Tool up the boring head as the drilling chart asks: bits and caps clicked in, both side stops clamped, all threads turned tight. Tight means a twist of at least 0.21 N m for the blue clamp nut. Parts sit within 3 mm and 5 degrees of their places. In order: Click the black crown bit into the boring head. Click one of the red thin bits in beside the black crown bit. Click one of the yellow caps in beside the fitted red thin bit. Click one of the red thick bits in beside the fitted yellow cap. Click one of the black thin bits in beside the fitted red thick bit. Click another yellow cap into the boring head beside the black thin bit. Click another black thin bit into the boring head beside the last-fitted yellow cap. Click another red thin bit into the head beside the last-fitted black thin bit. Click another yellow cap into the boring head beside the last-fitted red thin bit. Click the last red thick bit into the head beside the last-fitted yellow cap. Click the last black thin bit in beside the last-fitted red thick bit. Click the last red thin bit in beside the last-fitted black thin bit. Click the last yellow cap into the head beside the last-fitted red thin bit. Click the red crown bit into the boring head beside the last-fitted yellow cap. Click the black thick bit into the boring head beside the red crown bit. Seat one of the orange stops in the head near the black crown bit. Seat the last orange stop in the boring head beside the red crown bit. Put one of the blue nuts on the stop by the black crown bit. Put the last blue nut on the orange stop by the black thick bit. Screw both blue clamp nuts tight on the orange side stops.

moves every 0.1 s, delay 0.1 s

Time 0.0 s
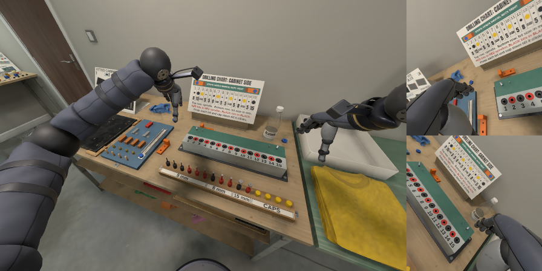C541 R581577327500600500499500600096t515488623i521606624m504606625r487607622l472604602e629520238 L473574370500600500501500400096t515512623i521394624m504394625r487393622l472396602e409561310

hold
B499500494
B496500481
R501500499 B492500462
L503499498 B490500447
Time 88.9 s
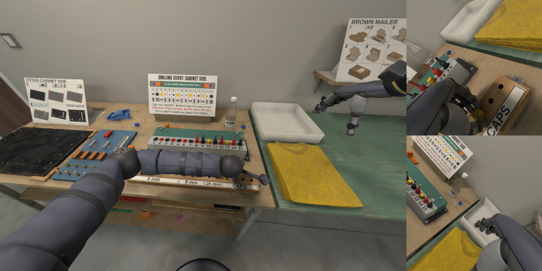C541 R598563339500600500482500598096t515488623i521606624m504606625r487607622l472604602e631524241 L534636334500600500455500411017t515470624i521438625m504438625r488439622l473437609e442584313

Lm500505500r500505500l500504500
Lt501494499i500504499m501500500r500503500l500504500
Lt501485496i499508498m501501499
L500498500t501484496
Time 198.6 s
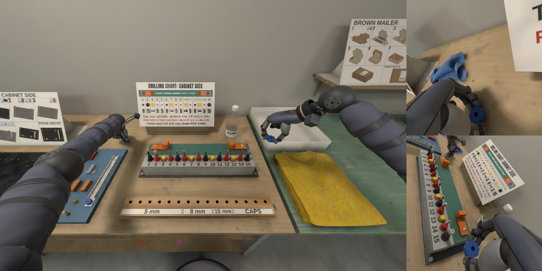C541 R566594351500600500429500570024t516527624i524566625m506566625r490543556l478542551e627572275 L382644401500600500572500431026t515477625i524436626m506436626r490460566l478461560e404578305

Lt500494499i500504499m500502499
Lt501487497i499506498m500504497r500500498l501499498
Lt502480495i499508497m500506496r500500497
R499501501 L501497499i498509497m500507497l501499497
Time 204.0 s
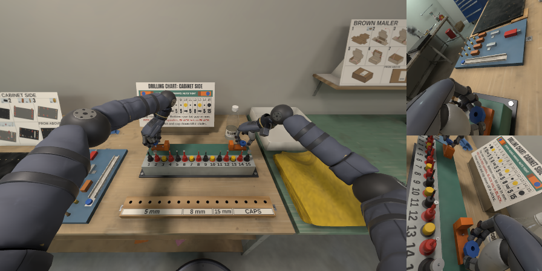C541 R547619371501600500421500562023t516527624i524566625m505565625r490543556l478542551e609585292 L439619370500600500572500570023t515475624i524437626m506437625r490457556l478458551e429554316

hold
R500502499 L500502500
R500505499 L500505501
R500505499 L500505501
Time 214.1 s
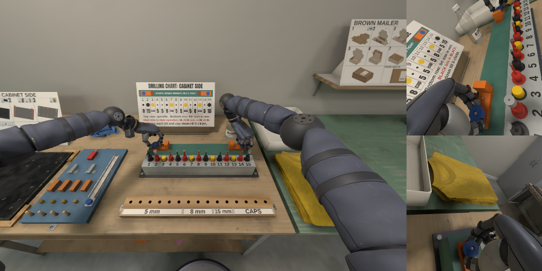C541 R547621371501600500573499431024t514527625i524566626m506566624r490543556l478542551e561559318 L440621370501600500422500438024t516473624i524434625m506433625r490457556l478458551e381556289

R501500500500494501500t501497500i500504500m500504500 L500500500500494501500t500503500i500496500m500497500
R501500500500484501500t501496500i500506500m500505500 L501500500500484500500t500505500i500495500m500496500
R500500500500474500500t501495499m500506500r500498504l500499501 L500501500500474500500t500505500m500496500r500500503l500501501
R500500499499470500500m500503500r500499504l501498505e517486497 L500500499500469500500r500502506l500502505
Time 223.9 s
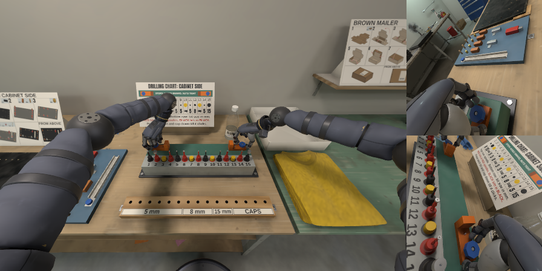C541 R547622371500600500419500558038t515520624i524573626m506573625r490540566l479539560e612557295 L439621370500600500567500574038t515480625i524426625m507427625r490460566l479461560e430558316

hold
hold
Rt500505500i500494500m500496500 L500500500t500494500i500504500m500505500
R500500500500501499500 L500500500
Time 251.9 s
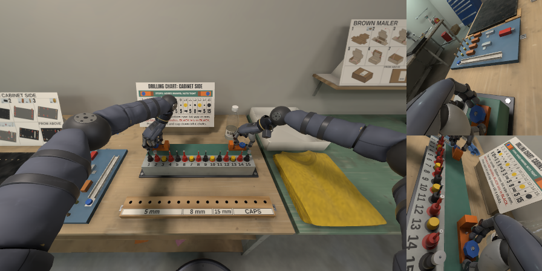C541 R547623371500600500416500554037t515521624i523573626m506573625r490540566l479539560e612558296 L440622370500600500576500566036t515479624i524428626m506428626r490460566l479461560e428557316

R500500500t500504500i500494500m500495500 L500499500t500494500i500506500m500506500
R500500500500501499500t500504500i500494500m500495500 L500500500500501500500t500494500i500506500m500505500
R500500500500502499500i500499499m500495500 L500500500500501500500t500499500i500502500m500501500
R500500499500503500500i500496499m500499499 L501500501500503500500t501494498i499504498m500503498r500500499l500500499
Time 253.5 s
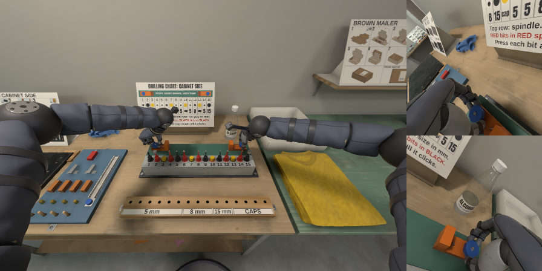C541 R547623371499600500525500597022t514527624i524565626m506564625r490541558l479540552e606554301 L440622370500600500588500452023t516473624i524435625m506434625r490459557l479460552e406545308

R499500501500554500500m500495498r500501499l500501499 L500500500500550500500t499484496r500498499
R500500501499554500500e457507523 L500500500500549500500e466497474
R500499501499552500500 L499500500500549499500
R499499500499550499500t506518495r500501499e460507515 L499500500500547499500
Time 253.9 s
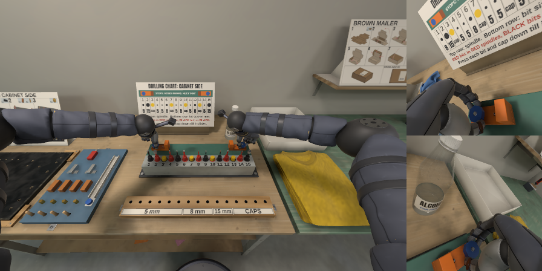C541 R548623371499600501586500552022t513526624i524564626m506563625r490541557l478541551e590556311 L440622370499600500533500406022t516472624i524436625m507434625r490458556l478459551e392542298

R500500500499547500500e461498513 L499500500500544499500e485497485
R500500500499541500500e464490510 L499500500500537499500e494496493
R500499501500534500500e469490507 L499500501500531499500e497497496
R500499501500531500500e474497505 L500500501500529500500e491516494
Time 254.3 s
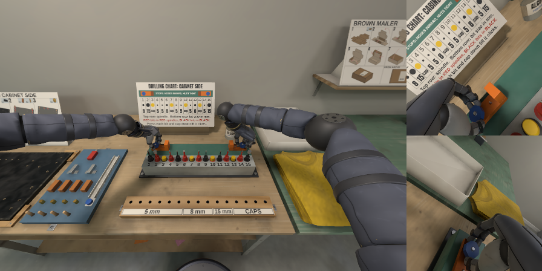C541 R548623371500600500599500487022t513527624i524564626m506564625r490542556l478542551e574556317 L440622370500600500470500405022t516472624i524435625m507433625r490457556l478459551e385542291

R500499501500532501500 L500499501500529500500e488533494
R500499501499533501500 L499500501500530500500t500490497i499504499m499506498e492540498
R500499501499531501500 L499500501500529500500
R501499501500519501500 L499499501500519499500t499489497e500521502
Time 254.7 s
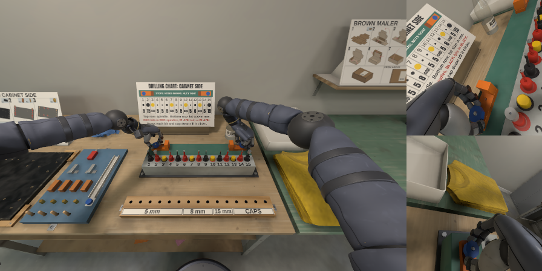C541 R547623371501600500583500444022t513527624i524565626m506564625r490542556l478542551e565558318 L440622370500600500433499426023t516473624i524436625m506434625r490457556l478459551e381552290

R501500501500507500500t508517496i498489497r499501500 Lt498487497i499506499m500507498
Lt498485496i499507499m500507498
R501499501 Lt498484495i499507498m500508497
Rt505512497i498492498m500496499 L500500501t499489497i499505498m500506498
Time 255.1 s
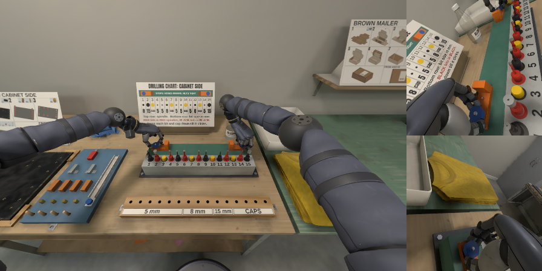C541 R547622371501600500573499431022t514527624i524565626m506564625r490543556l478542551e561560319 L440622370501600500421500438023t516472624i524435626m506434625r490457556l478459551e381557290

R501500501500499501500t501504499i499498499m500499499 L500500501500499501500t500497499i500501499m500502499
R501500501500498501500t500499500i500501500m500501500 L500500501500498501500t500501500i500499500m500499500
R501500501499497501500t500498500i501502500m500502500 L500500501500497500500t500502500i500498500m500498500
R501500501499494501500t500497500i500503500m500503500 L500500501500494500500t500503500i500496500m500496500
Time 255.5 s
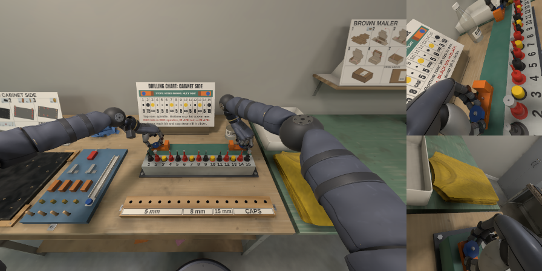C541 R547622371501600501574500432025t513526624i524567626m506565625r490543556l478542551e561559318 L440622370500600500422500437025t517474624i524434625m506433625r490457556l478459551e381557290

R500500500499485501500t501496500i500505500m500504500r500499500 L500500500500484500500t500504500i500494500m500495500
R500500499500475501500t501494500i500506500m500507500r500500502l500500503 L500500499500474500500t499506500i500494500m500495500r500503503l500501504
R500500499500469500500t501497500m501506500r501497504l500499503e520486497 L501500499500469500500t499504500r500502506l500501503
R500500499500468500500t501499500i500502499m501503500r500498506l501498506 L501500499500468500500t499502500r500501504l501502506
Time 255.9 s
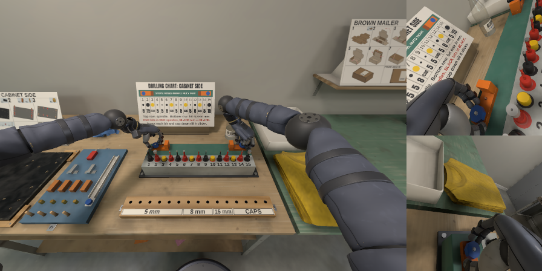C541 R548623371500600500589500455037t514520624i524572626m506572625r490542558l478541553e568556317 L439622370500600500443500418037t516479624i524428625m506427625r490459558l478459553e380552288

R499500499499469500500r500500504l501499503 L501500500500468500500t499500500r500500503
R500500500499467500500r500500504l500500503 L501500500500466500500r500500502l500500503
R500500500500462500500r500499503l500500502e526484492 L501500501500460500500r500500502l500500502
R500500500500457500500r500499503 L501500500500455500500r500500502l500500502
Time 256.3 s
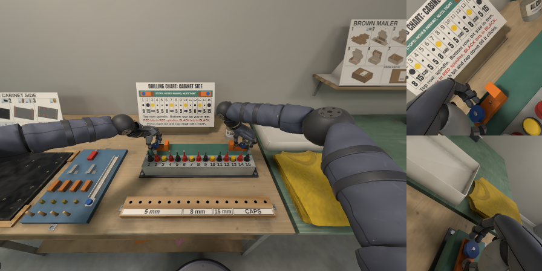C541 R547623371501600500600499495038t515520624i524573625m507574625r490541563l478540557e574552316 L440622370500600500481500402038t515480624i524427625m506426625r490460562l479461558e382551290

R500500499500453500500r500500502 L501499500500451501500r500500502
R501500500499450501500l500500501e537487484 L500499501500449501500r500500502
R501500500499449501500 L500500501500447500500r500500502
R500500500500449500500e539492478 L501500500499447500500e539504528
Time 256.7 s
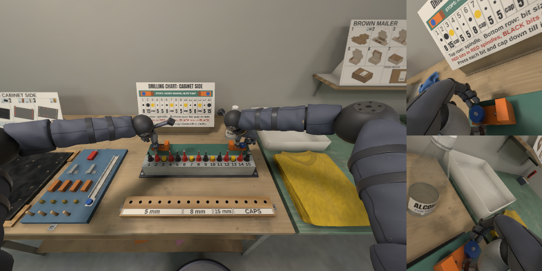C541 R547623371500600500580500560038t515520624i524573625m507574625r490540566l478540559e588546311 L440622370500600500549500413038t515480624i524427625m506426625r490460564l479461559e391552299

R500500499500448500500l501499501 L501501499499447500500
R500499500500449501500e535497476 L501500499499448501500
R501500500500454501500 L501501499499452500500
R501499501501461501500 L501501499499460500500
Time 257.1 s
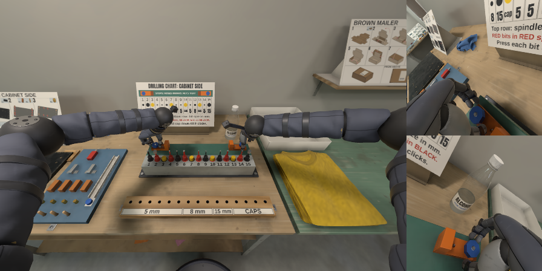C541 R547623371501600499517501599038t515520624i524573625m507574625r490540566l479539560e603544302 L439622370500600501596500471038t515480624i524427625m506426625r490460566l479461559e406555309

R500499501501477501500 L500501499499476500500e518505508
L500500499499491500500
L499500499
hold
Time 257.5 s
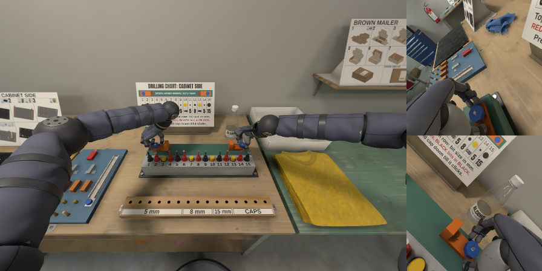C541 R547623371500600501480499598038t515520624i524573625m507574625r490540566l479539560e609544297 L440622370500600500600500510038t515480624i524427625m506426625r490460566l479461559e415557312

hold
hold
R501500500t500505500i500496500m500495500 Lt500495500i499504500m500505500
L499500499500501500500
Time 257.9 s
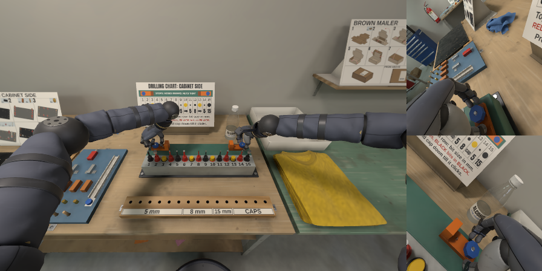C541 R547623371500600501480499598038t515520624i524573625m507574625r490540566l479539560e609544297 L440622370500600500600500510038t515480624i524427625m506426625r490460566l479461559e415557312

R501499500499501500500i500496500m500495500 Lt500495500i500504500m500505500
Rt500504500i500496500m500495500 L500500500500501500500t500496500i500504500m500505500
R500500500500501500500t500504500i500496500m500495500 L500500500500501500500t500496500i500504500m500505500
Rt500499500i500496500m500495500 L500500500500501500500t500501500i500504500m500505500
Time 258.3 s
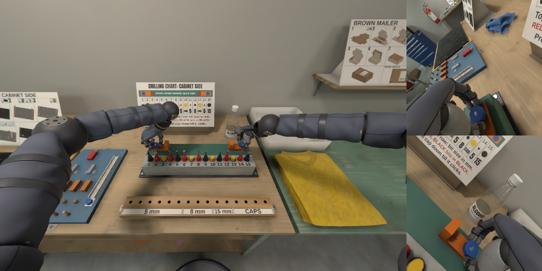C541 R548622371500600500481500598028t515525624i524569625m507568625r490540566l479539560e609544297 L440622370500600500600500508028t515475624i524432625m506432625r490460566l479461559e414557312

R500500499500502500500t500501500i499500500m500499500 L500500500500503500500t500494499i500502500m500503499
R500500499500506500500t501514496i499494498m499494497r500500499l500500498 L500500500500506500500t502480494i499508498m500508496r500500498l500500498
R500500499500519500500t503528491i498488497m499488495r500500497l500500497 L501500500500519500500t503467488i498514496m500513494r500500497l501500497
R500500500500533500500i498487496m499487494l501500497e482498514 L500500500500533500500t503466486i498516494m500515493
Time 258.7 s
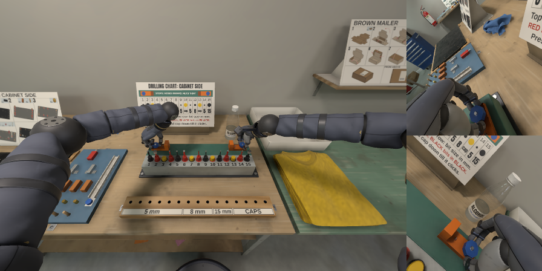C541 R548622371500600500489500599023t515528624i524567625m506565625r490540565l479539559e608545298 L440622370500600500600500500023t516473624i524434625m506435625r490460565l478461558e412557311

R499500501500544499500m500489495r500500497l501501497 L499499500500545500500t503467486i497518494m500517492r500500497l501499497e467487484
R499500501500549499500t504527490i498486496m500488495r500500497 L499499500500550499500t502470489i497516495m500516494r500500497
R499499501501547499500t505531487i498485495m500487494l500500498 L499499501500548499500t501477492i498512496m500512495l500500498
R500499501500543500500t506533486i498485495m499486494r500500497l500500498e467504519 L500499500501543500500t501473490i498514496m499514495r500500497l500500498e467494478
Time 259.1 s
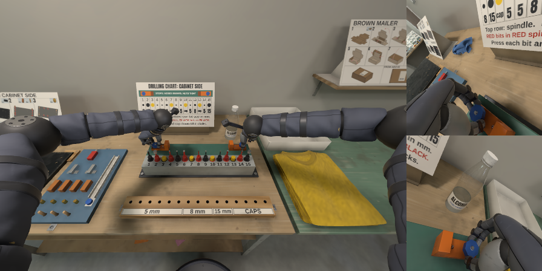C541 R548623371500600500543500590021t513528624i524566625m506563624r490540562l479540556e599544305 L440622370500600500584500446022t516472624i524434625m506435625r490460561l479460555e401553306

R500499501500540500500i497485495l500500498 L501499500501539500500t501474491i498513496m499513495l500500498
R501499502500538499500t509532487r500501497l500501498 L501500500500538500500t500473490r500499497l500499498
R501499501500536499500 L500500500500535500500t499470488i498515495m500515493l500499498e477498480
R501499501500533500500 L500500500500532500500t498467486i498517494m501516492
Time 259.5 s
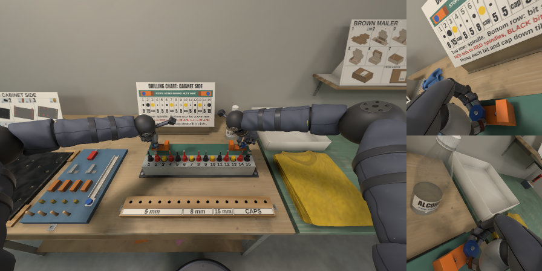C541 R547623371500600500586500551020t510529623i524565625m505564625r490540559l479540553e587547312 L440622370500600500539500408021t519471624i524434625m505435625r491459558l479460553e389552297

R502499501500530500500t512532487r500501498l500501498e478507508 L500499500500529499500t496468486m501516493r499499499l500499499
R502499501500527500500 L500499500500527499500t495468486l500499499
R501499501500524500500t515532486m500485493 L501499500500524500500t493468486r499499499
R501499500500520500500t516532486r499501499 L501499500500520500500e495496494
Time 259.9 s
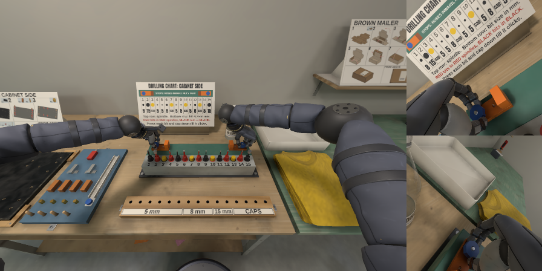C541 R548622371500600500599500510019t507529623i524564625m505564625r490541557l478541551e578550315 L440622370500600500497500400020t522471624i525435625m506436625r490458557l478458551e383552291

R501499500500512500500 L501499500500512500500
Rt518532487i497486495r499502500 Lt490468486r500499499
R501499501500502500500
Rt520532486r500501500
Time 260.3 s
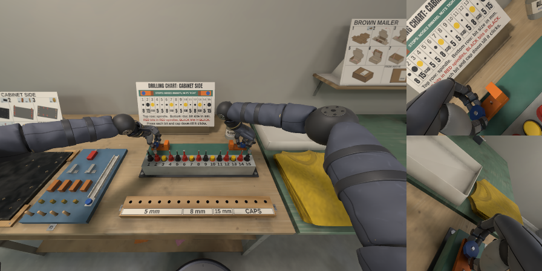C541 R547622370501600500600499492019t507530623i524564625m506564625r490542556l478541551e574552316 L440622370500600500479500402020t523471624i525435625m506437625r490458556l478458551e382551289

Lt488468486i497516495m500514494
hold
Rt521533486i497485495
Rt512517495i498492498m500492497 Lt495484495i499508498m500508497
Rt499500500i500499500m500500501 Lt501500500i501500500m500501500
R502499502t499498500i500501500m500502500 Lt500502500i501499500m500499500
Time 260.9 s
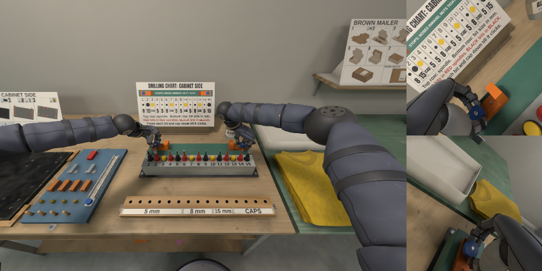C541 R547622370501600500600499492020t507529623i524565625m505564625r490543556l478541551e574552316 L440622370500600500479500402021t523471624i524434625m505436625r490457556l478458551e381551290

Rt500498500i500503500m500503500 Lt499502500i500497500m500497500
Rt502497500i500504500m500504500 Lt499503500i500496500m500496500
Rt504492500i500508500m500508500r500499502l500499501 Lt497508500i500492500m500492500r500501502l500501501
Rt508483500i500516500m500515500r500498506l500498505 Lt494517500i500485500m501484500r500502506l501503503
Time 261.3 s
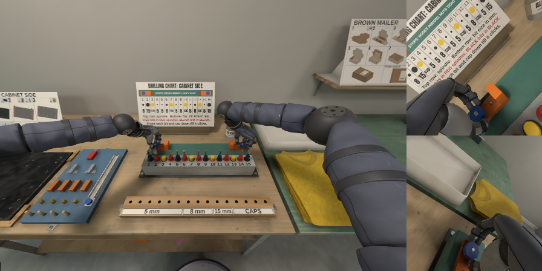C541 R548622371501600500600499491028t506525623i525568625m505568625r490543556l478541551e574552316 L440622370500600500479500402028t523475624i524430625m505432625r490457556l478458551e381551290

Rt509476500i499521500m501520500r500499504 Lt494520500i499481500m501480500r500501504l500501504
Rt505484501i499515500r500497504 Lt495515500i499486500r500502504l500501503
Rt503488501r500498504l501500502 Lr500501505l500501505
Rt502489500r500499505 Lt498502500
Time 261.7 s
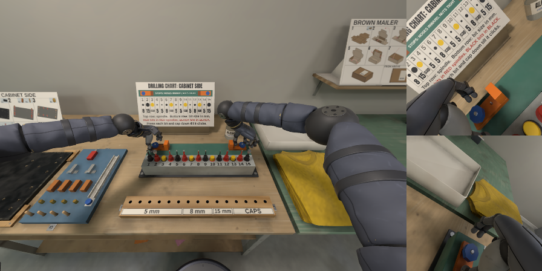C541 R548622371501600500600499491062t514511624i524589625m506588625r490540562l478539556e573552316 L439622370500600500478500402068t517495624i524411626m506412625r490460561l478460555e381551290

Rt503488500l501500502 Lr500499503l501500504
Rt503486499 Lr500500502l501500502
Rt503485499l500500502 Lr500500501
Rt502484499l500500502
